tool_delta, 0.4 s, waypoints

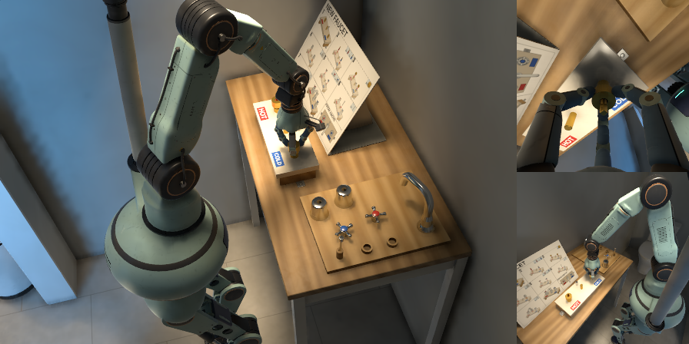R -5 1219 1167, -1 100 -1, -90 -1 -43, 28, tips 0 -21 146, 20 12 146, -19 11 146. Base. Camera 1323, -7 75 66, 100 9 0

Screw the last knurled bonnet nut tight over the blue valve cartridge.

R500500499500499588485t500521489i474484484m525485484 B500500500
